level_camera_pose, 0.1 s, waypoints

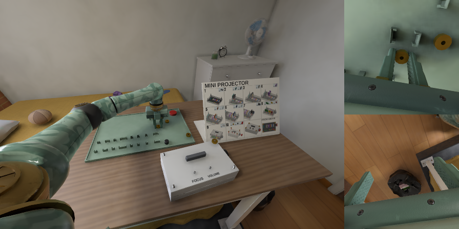R 527 302 -109, 0 100 0, -100 0 3, 110. L -78 462 539, 0 100 -1, 99 0 15, 22. Base. Head 36 35. Camera 1283, 0 58 82, 100 0 0
R632576223500600500400500503110 L480615385500600499599500515022 B500500500 E500500

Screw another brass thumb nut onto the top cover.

R632575223 L481606383500600499597500524000 E499501
